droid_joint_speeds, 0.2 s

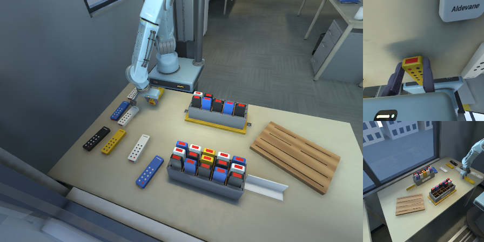R joints -33 37 -35 126 -134 -46 -16, 424 39 27, -20 1 -98, -1 -100 -1, 39. Torso joints 466. Base. Camera 999 465 624, -61 -26 -75, -33 94 -5

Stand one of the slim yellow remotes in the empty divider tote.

[-0.14, -0.57, -0.03, 0.17, 0.04, 0.07, -0.05, 1.00, 0.000, 0.000, 0.000, 0.00]
